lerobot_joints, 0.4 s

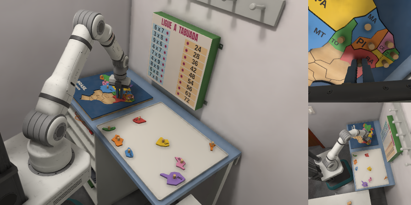R joints -14 41 98 0 41 -10, 608 134 796, 0 0 -100, 40 -92 0, 10. Torso joints 430. Camera -298 -617 1580, 71 41 -57, 56 -82 10
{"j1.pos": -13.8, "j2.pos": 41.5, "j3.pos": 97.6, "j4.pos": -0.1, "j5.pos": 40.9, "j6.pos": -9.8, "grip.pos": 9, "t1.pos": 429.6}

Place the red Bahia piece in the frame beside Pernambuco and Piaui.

{"j1.pos": -13.8, "j2.pos": 41.5, "j3.pos": 97.6, "j4.pos": -0.1, "j5.pos": 40.8, "j6.pos": -9.8, "grip.pos": 23, "t1.pos": 429.5}
